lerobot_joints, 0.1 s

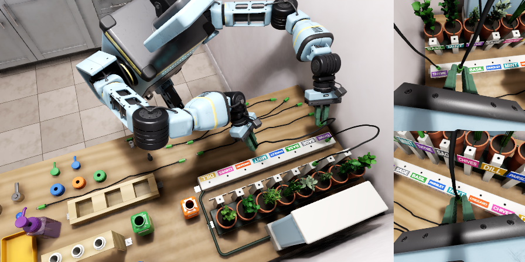R joints 142 14 -113 103 67 -68 90, 580 -19 974, 64 1 -77, 11 -99 8, 13. L joints 132 38 -97 75 99 -55 -10, 710 200 1038, 51 -36 -78, -69 -71 -13, 13. Torso joints 385. Base. Camera 684 -471 1833, -31 36 -88, 73 68 2
{"right_j1.pos": 141.9, "right_j2.pos": 13.6, "right_j3.pos": -113.1, "right_j4.pos": 103.4, "right_j5.pos": 66.6, "right_j6.pos": -68.4, "right_j7.pos": 89.8, "right_grip.pos": 12, "left_j1.pos": 132.0, "left_j2.pos": 38.2, "left_j3.pos": -97.4, "left_j4.pos": 75.3, "left_j5.pos": 98.7, "left_j6.pos": -55.0, "left_j7.pos": -9.7, "left_grip.pos": 12, "t1.pos": 384.5, "forward.pos": 0.0, "left.pos": 0.0, "turn_left.pos": 0.0}

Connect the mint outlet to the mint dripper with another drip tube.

{"right_j1.pos": 140.0, "right_j2.pos": 11.3, "right_j3.pos": -114.7, "right_j4.pos": 99.5, "right_j5.pos": 61.8, "right_j6.pos": -67.9, "right_j7.pos": 95.5, "right_grip.pos": 0, "left_j1.pos": 129.7, "left_j2.pos": 32.3, "left_j3.pos": -97.7, "left_j4.pos": 67.5, "left_j5.pos": 96.9, "left_j6.pos": -49.1, "left_j7.pos": -3.0, "left_grip.pos": 0, "t1.pos": 384.0, "forward.pos": -0.2, "left.pos": 0.0, "turn_left.pos": 0.0}
